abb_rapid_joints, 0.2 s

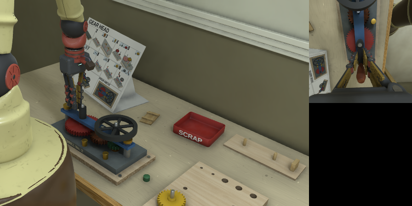R joints -21 15 38 102 -1 25 -61, 477 171 141, 0 -1 -100, -99 13 0, 17. Torso joints 378. Base. Camera -412 -665 823, 76 44 -48, 54 -84 8
MoveAbsJ [-21.0,14.7,38.1,102.1,-0.5,25.0,-61.0], vmax, fine, tool0;
g_MoveTo 17.3;
Set_torso [377.9];
Set_base [0.0,0.0,0.0];

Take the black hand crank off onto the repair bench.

MoveAbsJ [-21.1,13.7,37.6,102.5,-0.5,26.0,-60.9], vmax, fine, tool0;
g_MoveTo 9.2;
